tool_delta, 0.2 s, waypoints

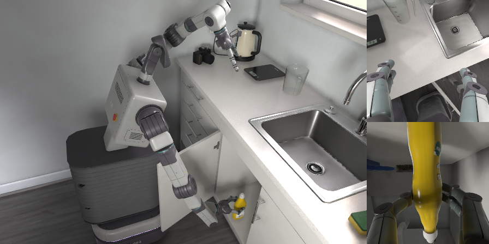R 368 1445 1072, 92 21 33, -33 1 94, 42, tips 0 -29 145, 12 31 146, -12 30 146. L 254 568 1240, 50 86 -2, -8 2 -100, 126, tips 0 75 145, 12 -74 147, -12 -74 147. Camera 1736, 1 60 80, 100 -1 0

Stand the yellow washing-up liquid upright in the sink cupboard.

R499500500500500500499t500499500i500501501m500501501 L500500500
